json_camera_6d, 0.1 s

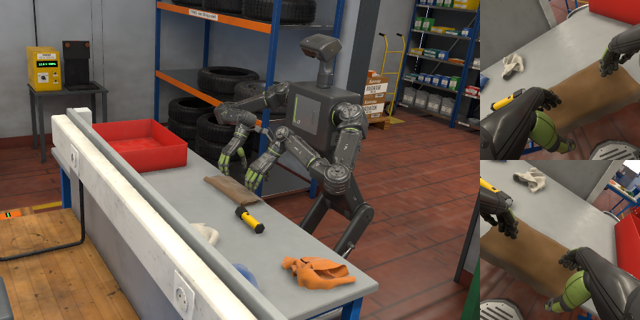R -19 41 2033, 14 95 29, -82 28 -51, 77, tips 15 1 125, 21 92 125, 4 92 126, -13 93 122, -27 93 108. L 70 89 1923, -6 83 56, 82 -28 50, 76, tips 15 -1 125, 21 -93 126, 4 -93 126, -13 -93 121, -27 -91 109. Base. Camera 1670, 8 -93 -36
{"right": {"position": [-0.019, 0.041, 2.033], "rotation": [0.561, 0.172, -0.810, -0.817, 0.275, -0.507], "gripper": 0.077, "thumb": [0.015, 0.001, 0.125], "index": [0.021, 0.092, 0.125], "middle": [0.004, 0.092, 0.126], "ring": [-0.013, 0.093, 0.122], "little": [-0.027, 0.093, 0.108]}, "left": {"position": [0.070, 0.089, 1.923], "rotation": [-0.569, -0.489, 0.661, 0.820, -0.283, 0.497], "gripper": 0.076, "thumb": [0.015, -0.001, 0.125], "index": [0.021, -0.093, 0.126], "middle": [0.004, -0.093, 0.126], "ring": [-0.013, -0.093, 0.121], "little": [-0.027, -0.091, 0.109]}, "base": [0.000, 0.000, 0.000]}

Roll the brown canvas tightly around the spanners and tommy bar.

{"right": {"position": [-0.040, 0.046, 2.020], "rotation": [0.568, 0.173, -0.804, -0.818, 0.226, -0.529], "gripper": 0.084, "thumb": [0.015, -0.004, 0.125], "index": [0.021, 0.097, 0.125], "middle": [0.004, 0.098, 0.126], "ring": [-0.013, 0.098, 0.122], "little": [-0.028, 0.098, 0.106]}, "left": {"position": [0.050, 0.094, 1.910], "rotation": [-0.562, -0.492, 0.665, 0.821, -0.236, 0.519], "gripper": 0.084, "thumb": [0.015, 0.004, 0.125], "index": [0.021, -0.097, 0.126], "middle": [0.004, -0.097, 0.126], "ring": [-0.013, -0.098, 0.121], "little": [-0.028, -0.097, 0.106]}, "base": [0.000, 0.000, 0.000]}
